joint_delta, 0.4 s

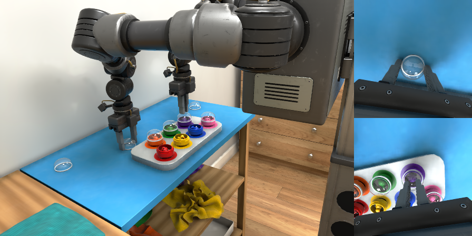R joints 100 9 -112 106 -68 4 6, 467 -75 88, 0 0 -100, 0 -100 0, 14. L joints 93 10 -122 78 -59 9 -20, 574 135 14, -1 0 -100, 0 -100 0, 53. Torso joints 702. Base. Camera -100 757 475, 54 -75 -39, -82 -56 -6

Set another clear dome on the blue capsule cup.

R529608481500498525390540 L574519530599461520563497 T501 B500500500
